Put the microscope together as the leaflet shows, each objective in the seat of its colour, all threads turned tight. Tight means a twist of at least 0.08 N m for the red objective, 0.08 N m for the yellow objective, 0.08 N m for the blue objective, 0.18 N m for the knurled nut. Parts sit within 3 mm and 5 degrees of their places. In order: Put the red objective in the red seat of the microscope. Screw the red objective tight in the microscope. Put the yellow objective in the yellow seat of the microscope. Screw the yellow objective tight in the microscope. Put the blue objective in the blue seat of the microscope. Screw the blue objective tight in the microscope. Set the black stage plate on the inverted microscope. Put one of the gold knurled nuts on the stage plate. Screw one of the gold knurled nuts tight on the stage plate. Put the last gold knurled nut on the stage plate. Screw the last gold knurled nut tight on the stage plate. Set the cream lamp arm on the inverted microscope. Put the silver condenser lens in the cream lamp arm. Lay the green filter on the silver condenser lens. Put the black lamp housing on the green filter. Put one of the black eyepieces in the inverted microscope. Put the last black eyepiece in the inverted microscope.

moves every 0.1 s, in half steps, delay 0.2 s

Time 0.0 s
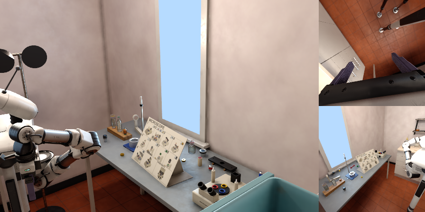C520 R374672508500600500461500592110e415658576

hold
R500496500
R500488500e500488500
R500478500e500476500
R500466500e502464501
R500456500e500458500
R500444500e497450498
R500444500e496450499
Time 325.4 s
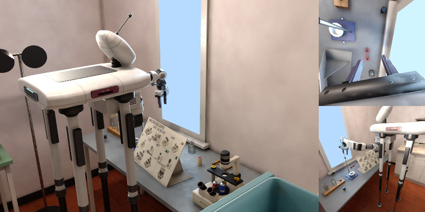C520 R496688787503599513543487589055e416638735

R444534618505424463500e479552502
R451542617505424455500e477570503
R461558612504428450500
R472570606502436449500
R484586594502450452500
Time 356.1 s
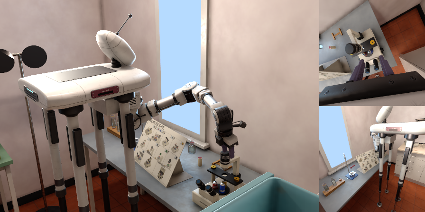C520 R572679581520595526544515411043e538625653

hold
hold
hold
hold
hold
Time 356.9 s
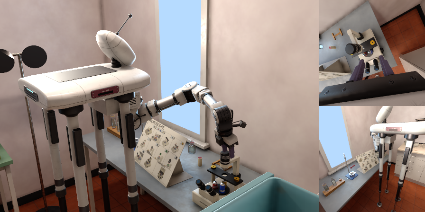C520 R572679580520594526544515411043e538625653

done
